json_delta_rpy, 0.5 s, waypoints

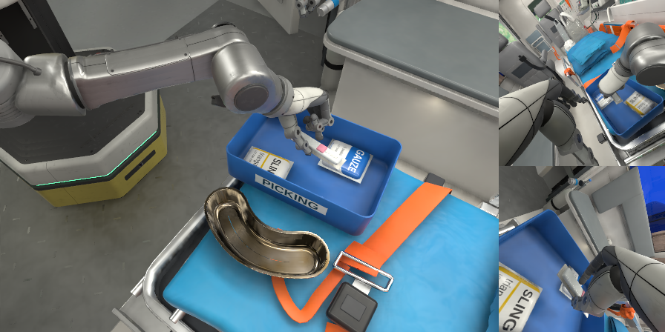R 812 96 529, 46 -2 -89, 2 100 -1, 14, tips 15 30 134, 17 72 135, 7 47 73, -11 44 65. L 651 199 719, 0 0 -100, -100 0 0, 104, tips 9 10 133, 25 -112 135, 6 -113 135, -11 -113 131. Camera 959 -301 1055, -34 44 -83, 81 58 -2

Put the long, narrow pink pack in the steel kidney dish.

{"right": {"position": {"x": -0.1, "y": 0.6, "z": 23.2}, "rotation": {"roll": 0.0, "pitch": 0.2, "yaw": 0.0}, "grip": 0.00, "thumb": {"thumb_x": 0.1, "thumb_y": 4.4, "thumb_z": -1.0}, "index": {"index_x": 0.4, "index_y": -3.9, "index_z": -0.9}, "middle": {"middle_x": -0.1, "middle_y": 0.0, "middle_z": -1.2}, "ring": {"ring_x": 0.0, "ring_y": 0.8, "ring_z": -0.4}}, "left": {"position": {"x": 0.0, "y": 0.1, "z": -0.1}, "rotation": {"roll": 0.0, "pitch": -0.1, "yaw": 0.0}}}
